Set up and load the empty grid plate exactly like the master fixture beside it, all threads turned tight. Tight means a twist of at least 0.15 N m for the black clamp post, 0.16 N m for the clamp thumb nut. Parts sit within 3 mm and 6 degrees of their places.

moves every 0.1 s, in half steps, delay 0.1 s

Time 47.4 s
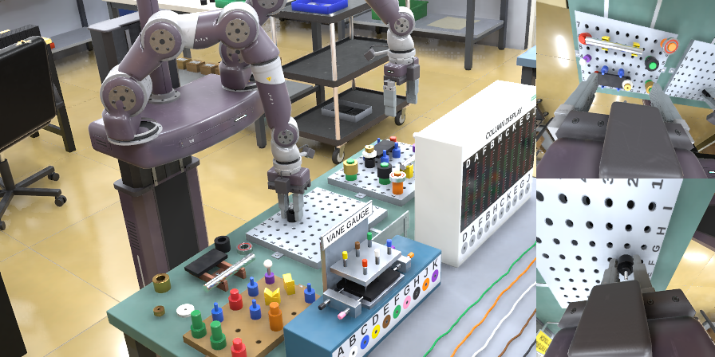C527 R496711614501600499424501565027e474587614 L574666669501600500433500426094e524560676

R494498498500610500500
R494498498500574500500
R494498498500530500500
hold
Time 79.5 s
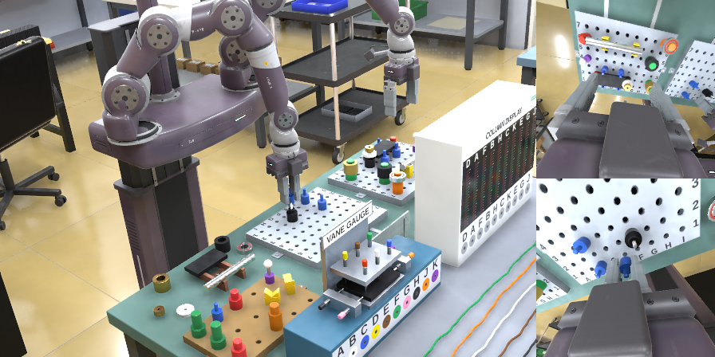C527 R495706624500600499416500446021e472583622 L574666669501600500433500426094e524560676

hold
hold
hold
R498500499
R501502498
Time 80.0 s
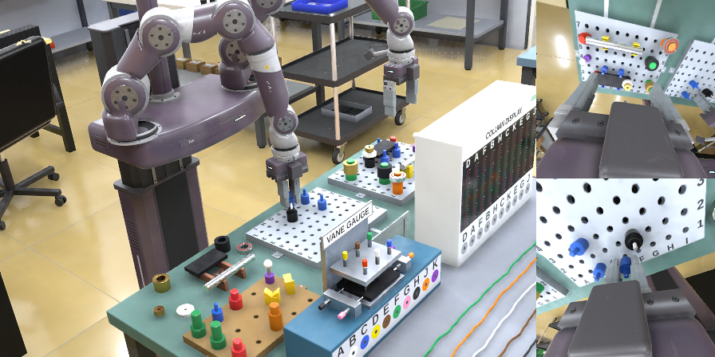C527 R495707624500600499416500446021e472584622 L574666669501600500433500426094e524560676

R501502498
R498504499
R497506500
R497506500
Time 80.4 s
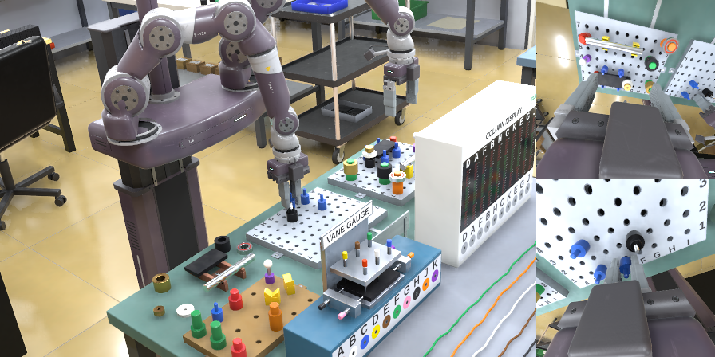C527 R496708624500600499416500446021e473585622 L574666669501600500433500426094e524560676

R497508500
R498508499
R498508499
R497510500
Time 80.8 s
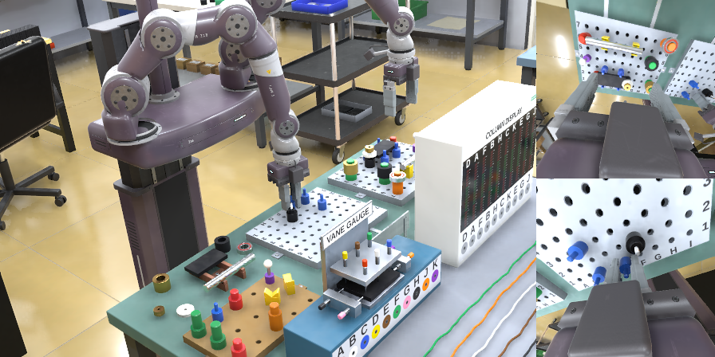C527 R496710624500600499416500446021e473586622 L574666669501600500433500426094e524560676

R497510500
R497510500
R497510500
R497506500
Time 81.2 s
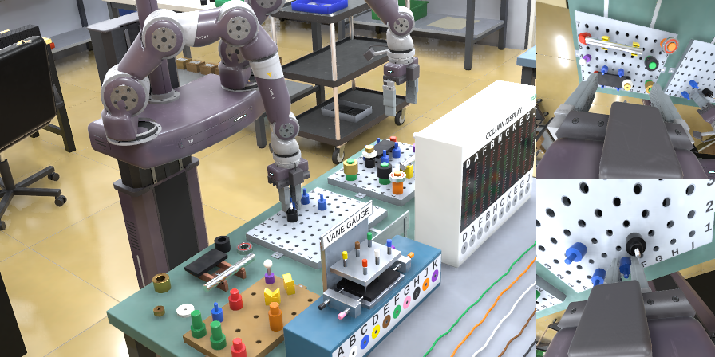C527 R496711624501600499416500446021e474587622 L573665669501600500433500426094e524560676

R497502500500500500511
R497500500
hold
hold
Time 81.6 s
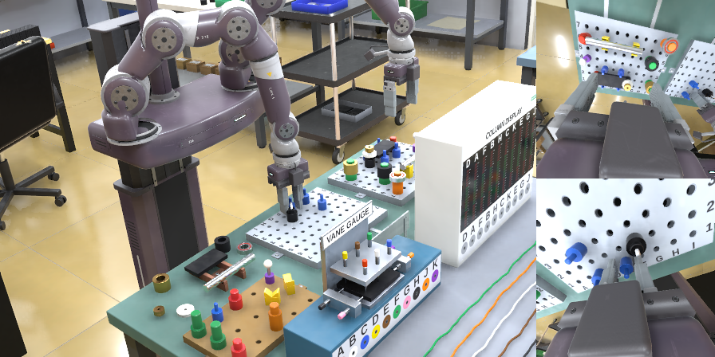C527 R496711624501600499416500446032e474587622 L574666669501600500433500426094e524560676

hold
hold
hold
R498482499
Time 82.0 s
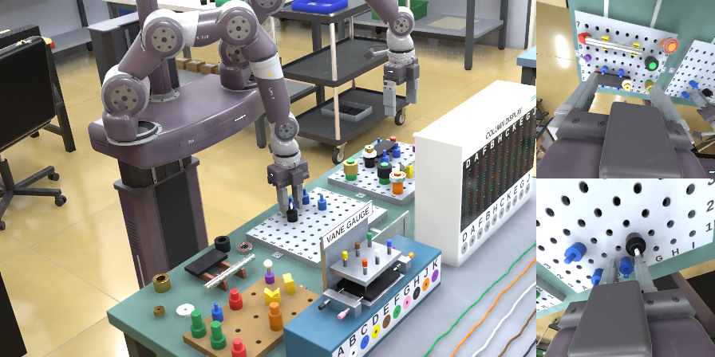C527 R496711624501600499416500446032e474587622 L574666669501600500433500426094e524560676

R498462496
R491446481500498500500
R481440462
R471456435502496501500
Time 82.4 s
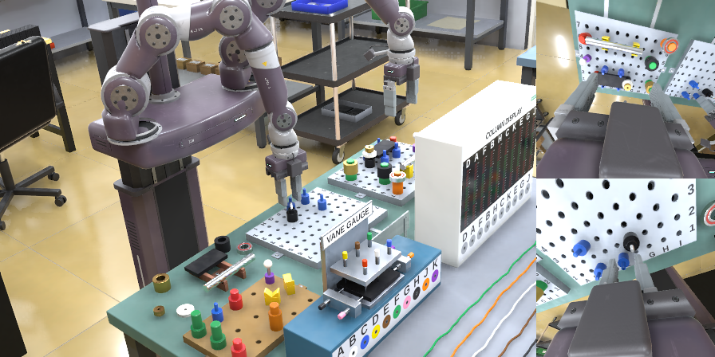C527 R494701620501600499416500445032e469578618 L574666669501600500433500426094e524560676

R462476412500492500504
R459488402500492500500
R456494400499492502500
R456498400499492502500
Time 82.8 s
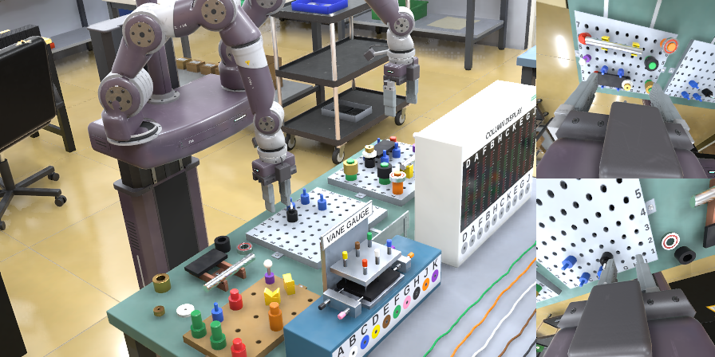C527 R486697599501600500420501441036e464573603 L574666669501600500433500426094e524560676

R457500398499494502500
R457500398497494500500
R456500400498492499500
R457500398500492500500
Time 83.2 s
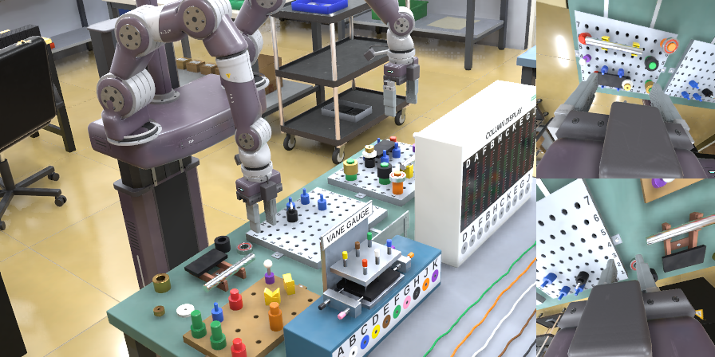C527 R477697577501600500423501436036e458573586 L574666669501600500433500426094e524560676

R457500398499492502500
R457498398497492500500
R458500401497492500500
R456500400497492500500
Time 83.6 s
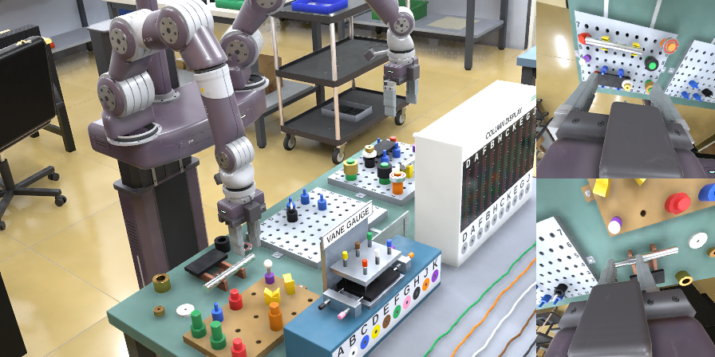C527 R468697555501600500427501432036e450574571 L574666669501600500433500426094e524560676

R457500398497494500500
R457502398499494502500
R459504399499492502500
R462512409497492500500
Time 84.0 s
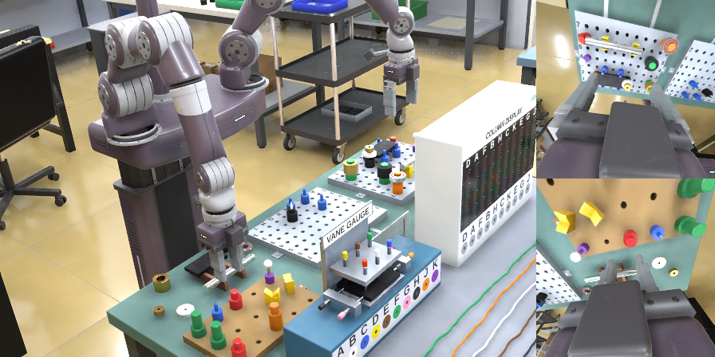C527 R459698533500600500431501428036e441578559 L574666669501600500433500426094e524560676

R468522425497494500500
R478528452
R489528477
R497518493
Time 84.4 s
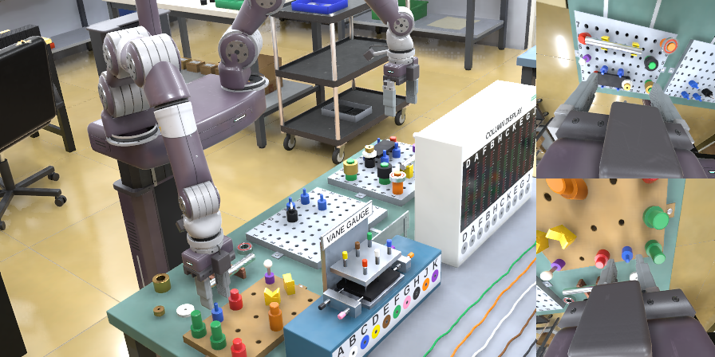C527 R455703521500600500433500426036e438585552 L574665669501600500433500426094e524560676

hold
hold
hold
R497516500
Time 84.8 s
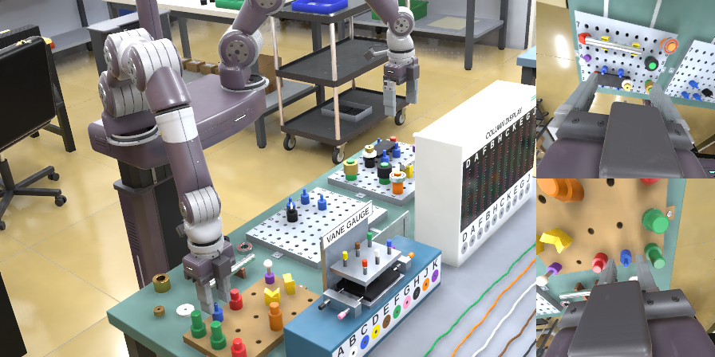C527 R455704521500600499433500426036e438586552 L574666669501600500433500426094e524560676

R497532500
R497534500
R499526502
R499512502
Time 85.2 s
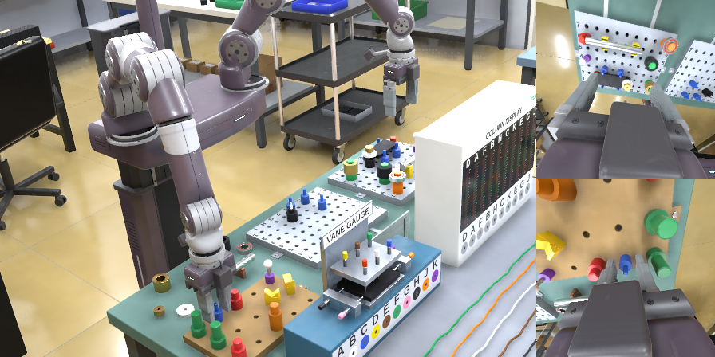C527 R455711521500600500433500426036e439592550 L574666669501600500433500426094e524560676

hold
hold
R499498502500500500464
hold
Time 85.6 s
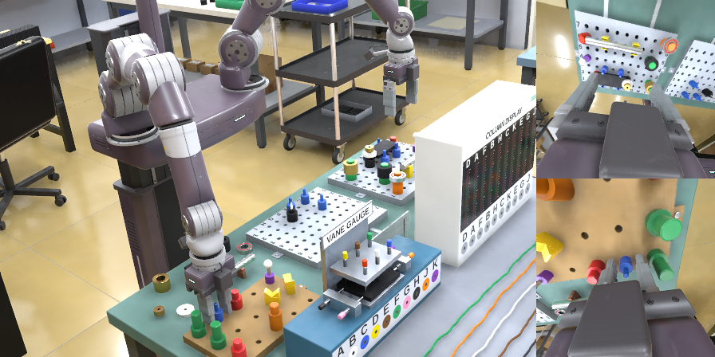C527 R454712521500600499433500426024e439592550 L574665669501600500433500426094e524560676

hold
hold
R497500500
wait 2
R499484502
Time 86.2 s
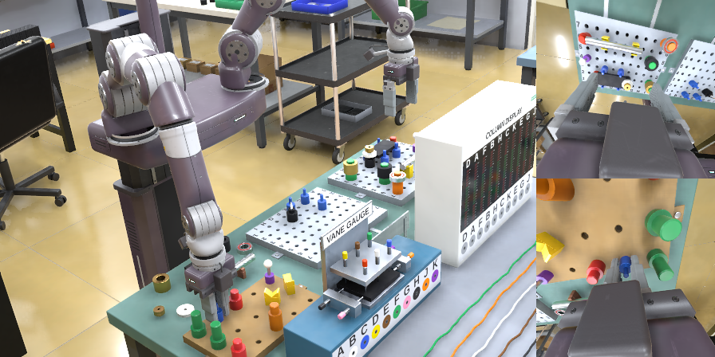C527 R454712521500600499433500426021e439592550 L574666669501600500433500426094e524560676

R499466502
R503446507
R509434519500498500500
R524442549500496500500
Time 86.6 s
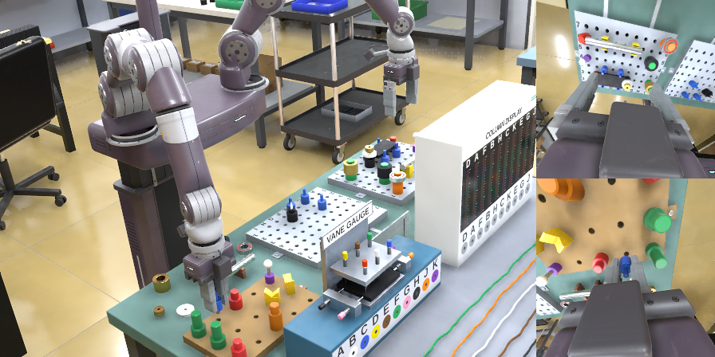C527 R456701523500600499433499426021e439583554 L574665669501600500433501426094e524560676

R539458577503494500500
R546476590503492500500
R551490598500492500500
R551496598501492498500
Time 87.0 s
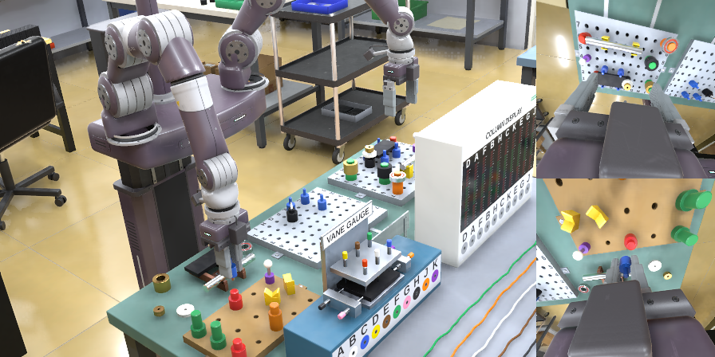C527 R466695542500600498437499422021e446575566 L574666669501600500433500426094e524560676

R551498598503492500500
R551500598503492500500
R551500598501492498500e546494555 Le500502500
R549500597501492498500
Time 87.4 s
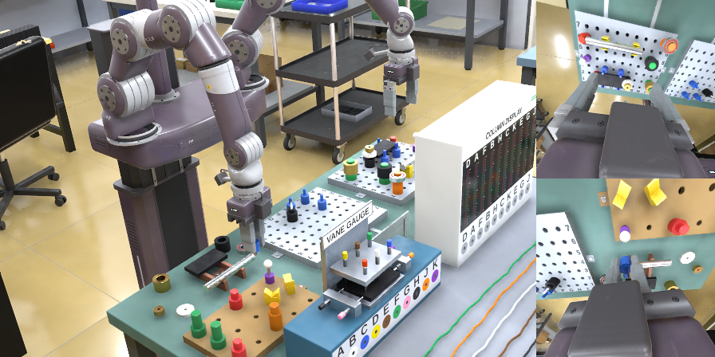C527 R477695563500600499442499419021e456573579 L574666669501600500433500426094e524560676

R551500598501492498500
R551500598503492500500
R549500597503492500500
R551500598501492498500
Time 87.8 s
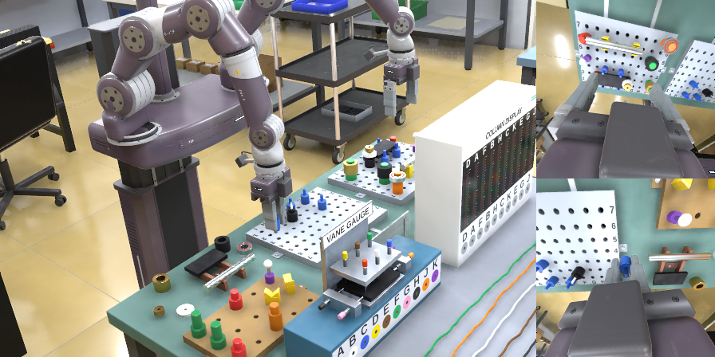C527 R489695584500600499447499415021e464573594 L574666669501600500433500426094e524560676

R551502598501492498500
R550510595504492498500
R548518594504492498500
R542532582501492498500
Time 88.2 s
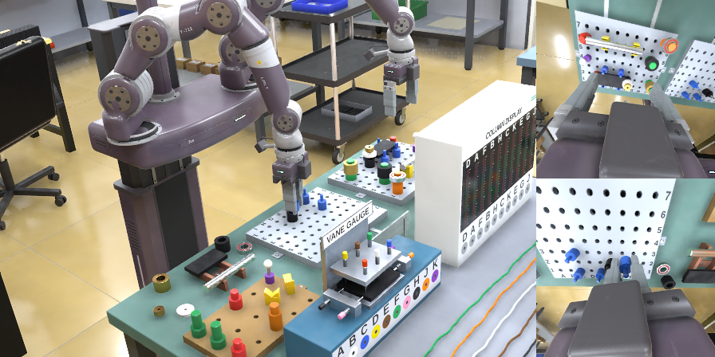C527 R500697605500600500452500412021e470577608 L574666669501600500433500426094e524560676

R535544564501494498500
R519542538501496498500
R506534516
R499520504
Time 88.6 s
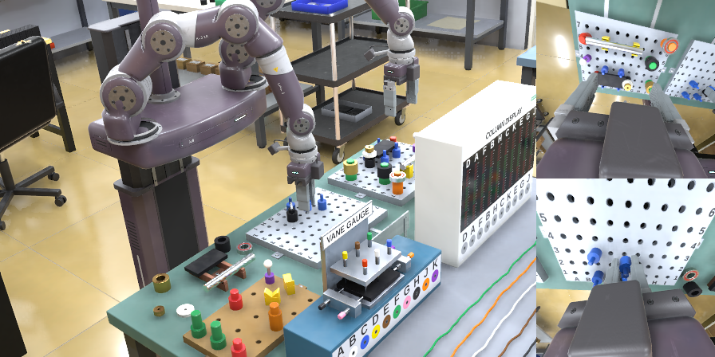C527 R506706615500600500455500411021e475585614 L574666669501600500433500426094e524560676

hold
hold
hold
R497500500
R498504499502500501500
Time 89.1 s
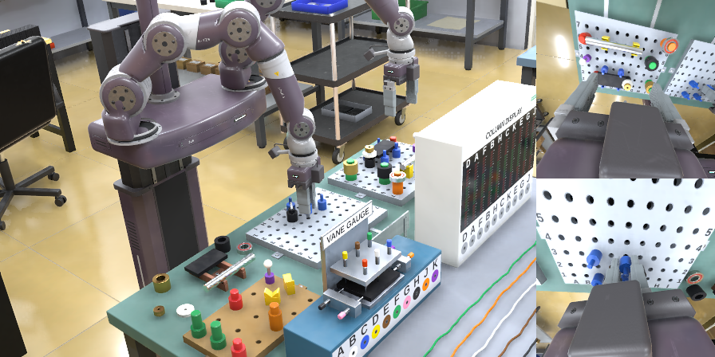C527 R506707615501600500455500411021e476586614 L574666669501600500433500426094e524560676

R498508499
R498510499
R497508500500500500500
R497506500
